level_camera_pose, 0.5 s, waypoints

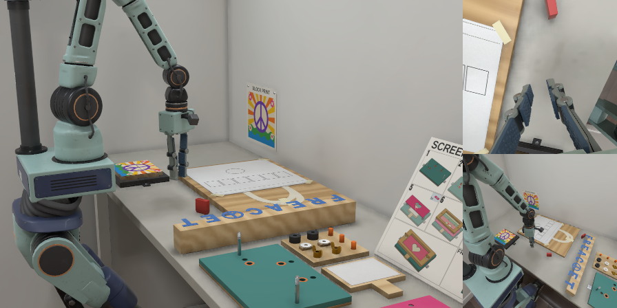R -161 496 1791, -1 100 -1, -57 -1 -82, 28. Base. Camera 586, 0 24 97, 100 1 0
R460624698499600499443499418028 B500500500

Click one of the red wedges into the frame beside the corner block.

B511421500
